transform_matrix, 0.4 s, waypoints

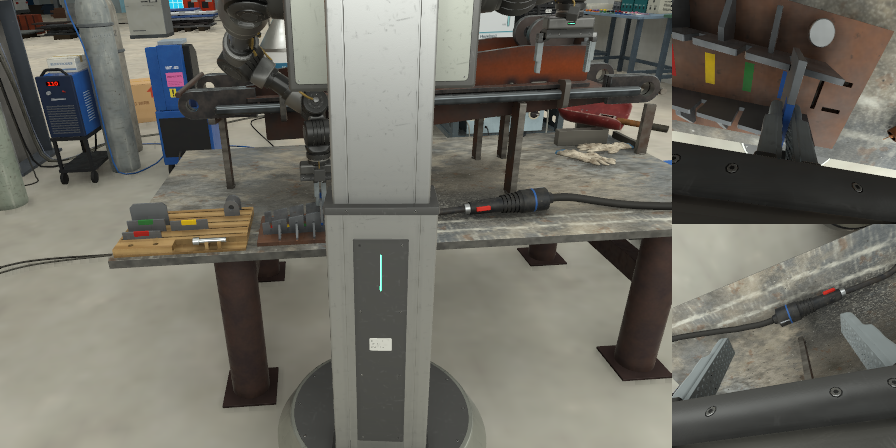R 356 -462 463, 0 0 -100, 0 100 0, 110. L 368 176 93, 0 0 -100, 13 -99 0, 6. Base. Camera -1046 3 678, 90 8 -42, 8 -100 -4
right matrix: -1.000 0.000 -0.001 0.356 0.000 1.000 0.000 -0.462 0.001 0.000 -1.000 0.463; gripper: 0.110
left matrix: 0.991 0.134 -0.004 0.368 0.134 -0.991 -0.001 0.176 -0.004 0.001 -1.000 0.093; gripper: 0.006
base: 0.000 0.000 0.000

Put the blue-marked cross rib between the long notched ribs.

right matrix: -1.000 0.000 0.000 0.356 0.000 1.000 0.001 -0.461 0.000 0.001 -1.000 0.463
left matrix: 0.992 0.126 -0.003 0.368 0.126 -0.992 -0.001 0.176 -0.003 0.001 -1.000 0.084; gripper: 0.000
